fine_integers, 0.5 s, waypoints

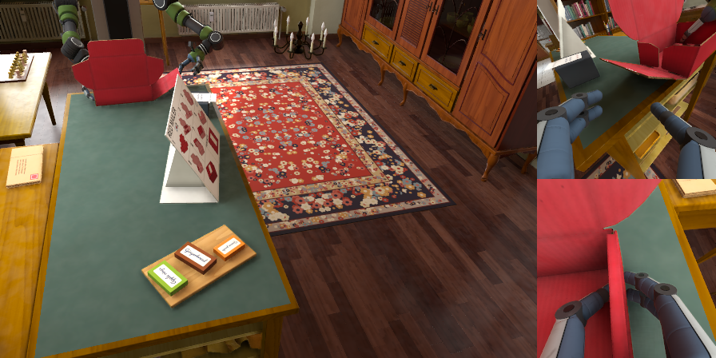R 592 -125 25, 66 -3 -75, 0 -100 3, 3, tips 0 -17 144, 12 3 147, -12 4 141. L 459 302 60, 78 -52 -34, -62 -73 -28, 66, tips 0 42 146, 12 -41 147, -12 -41 146. Base. Camera 2434 101 942, -75 25 -61, 27 96 6
59219,-12480,2461,29085,155,10987,320,0,-1683,14386,1152,268,14748,-1151,427,14144,45903,30169,6050,22058,-10608,16975,6571,0,4202,14562,1151,-4087,14663,-1152,-4073,14626,0,0,0

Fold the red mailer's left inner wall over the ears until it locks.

59221,-12477,2176,28881,173,11378,0,0,1084,12852,1152,-2449,13057,-1151,-519,13616,52949,28255,8990,22678,-9348,16532,6615,0,4226,14564,1151,-4149,14660,-1151,-4119,14652,2,-10,-2
